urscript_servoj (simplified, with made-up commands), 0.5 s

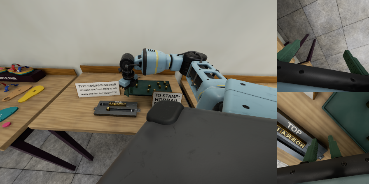R joints 113 68 -88 106 -92 89 38, 477 -383 69, 1 0 -100, 0 -100 0, 27. L joints 148 55 -88 107 -63 111 -123, 418 285 313, 0 0 -100, 0 100 0, 110. Torso joints 414. Base. Head -52 41. Camera 161 -67 468, 46 -59 -66, -79 -61 0
right: servoj([1.9659, 1.1844, -1.5287, 1.8504, -1.5994, 1.5581, 0.6607])
right: rq_move(192)
left: servoj([2.5758, 0.9618, -1.5360, 1.8686, -1.1004, 1.9337, -2.1406])
left: rq_move(0)
set_torso([0.414])
set_base([0.000, 0.000, 0.0000])
set_head([-0.9132, 0.7217])

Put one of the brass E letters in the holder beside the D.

right: servoj([1.9187, 1.4229, -1.4799, 1.7202, -1.5936, 1.5591, 0.8224])
left: servoj([2.5768, 0.9613, -1.5359, 1.8675, -1.1004, 1.9344, -2.1408])
set_base([0.000, 0.000, -0.0002])
set_head([-0.9112, 0.7213])
